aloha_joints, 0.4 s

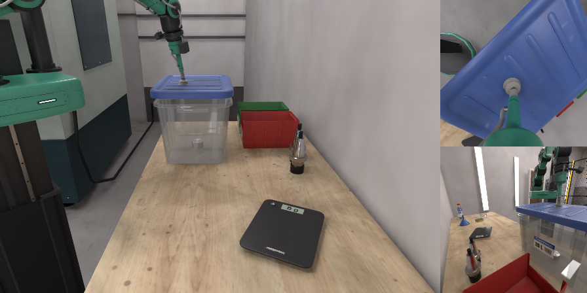R joints -95 55 -5 64 0 54 88, 6 627 275, -1 20 -98, -13 97 20, 0. Torso joints 935. Camera 876 -79 489, -64 66 -39, 72 69 0
[-1.657, 0.959, -0.083, 1.124, -0.006, 0.937, 1.534, 0.00, 0.935]

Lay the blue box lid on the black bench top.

[-1.659, 0.904, -0.080, 1.168, -0.011, 0.921, 1.537, 0.00, 0.935]
